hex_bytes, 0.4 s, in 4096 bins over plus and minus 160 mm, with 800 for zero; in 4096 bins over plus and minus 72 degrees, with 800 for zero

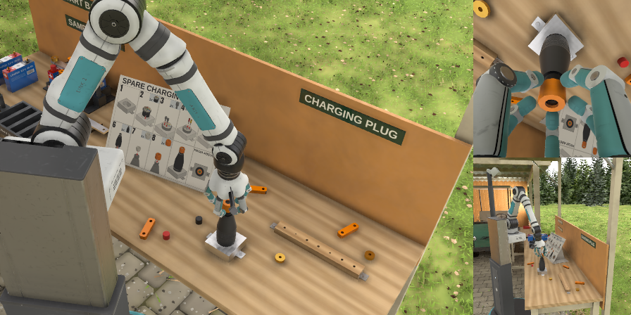R 31 1022 1002, 3 98 20, -70 -12 71, 44, tips 0 -30 146, 28 -8 146, 17 24 146, -18 26 146, -28 -9 146. Base. Camera 1207, 3 65 76, 100 -5 0

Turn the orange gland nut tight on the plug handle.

7FD803803871890801B4C80080C8028008008007F67F380180B7EE800800800800800800800
